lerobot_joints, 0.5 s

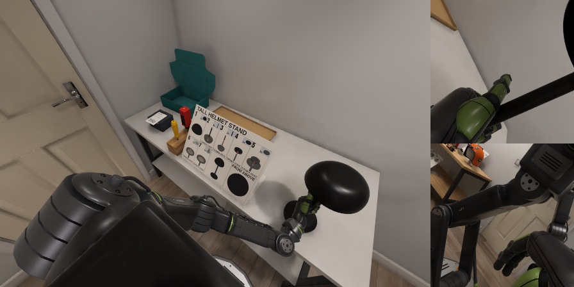R joints -3 103 -48 107 149 -75 -142, 145 -375 144, -17 33 -93, -42 83 37, 29, tips 15 25 124, 24 69 126, 7 69 125, -10 40 66, -21 39 59. L joints 28 -2 -78 61 99 56 38, 507 -146 115, 60 -78 19, -80 -59 10, 0, tips 65 -96 79, 22 -45 73, 5 -45 69, -12 -42 63, -29 -47 62. Torso joints 464. Base. Head 37 46. Camera 85 45 673, 55 42 -72, 60 -80 0
{"right_j1.pos": -3.4, "right_j2.pos": 103.3, "right_j3.pos": -47.8, "right_j4.pos": 106.7, "right_j5.pos": 148.6, "right_j6.pos": -74.6, "right_j7.pos": -142.2, "right_grip.pos": 31, "right_thumb_x.pos": 15.3, "right_thumb_y.pos": 24.8, "right_thumb_z.pos": 124.3, "right_index_x.pos": 23.8, "right_index_y.pos": 69.3, "right_index_z.pos": 125.6, "right_middle_x.pos": 6.6, "right_middle_y.pos": 69.2, "right_middle_z.pos": 125.2, "right_ring_x.pos": -9.9, "right_ring_y.pos": 40.0, "right_ring_z.pos": 65.8, "right_little_x.pos": -21.2, "right_little_y.pos": 39.1, "right_little_z.pos": 59.1, "left_j1.pos": 28.0, "left_j2.pos": -1.7, "left_j3.pos": -78.5, "left_j4.pos": 61.4, "left_j5.pos": 98.6, "left_j6.pos": 56.2, "left_j7.pos": 37.9, "left_grip.pos": 0, "left_thumb_x.pos": 64.8, "left_thumb_y.pos": -96.1, "left_thumb_z.pos": 78.7, "left_index_x.pos": 22.1, "left_index_y.pos": -45.4, "left_index_z.pos": 72.8, "left_middle_x.pos": 4.8, "left_middle_y.pos": -44.9, "left_middle_z.pos": 68.8, "left_ring_x.pos": -11.7, "left_ring_y.pos": -42.1, "left_ring_z.pos": 62.8, "left_little_x.pos": -29.4, "left_little_y.pos": -47.3, "left_little_z.pos": 61.8, "t1.pos": 463.7, "forward.pos": 0.0, "left.pos": 0.0, "turn_left.pos": 0.0, "pan.pos": 36.9, "tilt.pos": 46.4}

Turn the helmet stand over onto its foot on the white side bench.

{"right_j1.pos": -3.4, "right_j2.pos": 103.1, "right_j3.pos": -47.7, "right_j4.pos": 106.5, "right_j5.pos": 148.5, "right_j6.pos": -74.7, "right_j7.pos": -142.1, "right_grip.pos": 31, "right_thumb_x.pos": 15.5, "right_thumb_y.pos": 24.8, "right_thumb_z.pos": 124.3, "right_index_x.pos": 23.8, "right_index_y.pos": 69.3, "right_index_z.pos": 125.6, "right_middle_x.pos": 6.6, "right_middle_y.pos": 69.3, "right_middle_z.pos": 125.1, "right_ring_x.pos": -10.0, "right_ring_y.pos": 39.9, "right_ring_z.pos": 65.8, "right_little_x.pos": -21.3, "right_little_y.pos": 39.4, "right_little_z.pos": 59.0, "left_j1.pos": 28.1, "left_j2.pos": -1.7, "left_j3.pos": -78.6, "left_j4.pos": 61.6, "left_j5.pos": 99.8, "left_j6.pos": 55.9, "left_j7.pos": 37.1, "left_grip.pos": 0, "left_thumb_x.pos": 64.5, "left_thumb_y.pos": -96.3, "left_thumb_z.pos": 79.1, "left_index_x.pos": 22.4, "left_index_y.pos": -46.0, "left_index_z.pos": 69.5, "left_middle_x.pos": 5.0, "left_middle_y.pos": -47.0, "left_middle_z.pos": 65.5, "left_ring_x.pos": -11.7, "left_ring_y.pos": -43.7, "left_ring_z.pos": 60.3, "left_little_x.pos": -29.4, "left_little_y.pos": -47.4, "left_little_z.pos": 61.1, "t1.pos": 464.0, "forward.pos": 0.0, "left.pos": -0.1, "turn_left.pos": 0.0, "pan.pos": 36.9, "tilt.pos": 46.4}
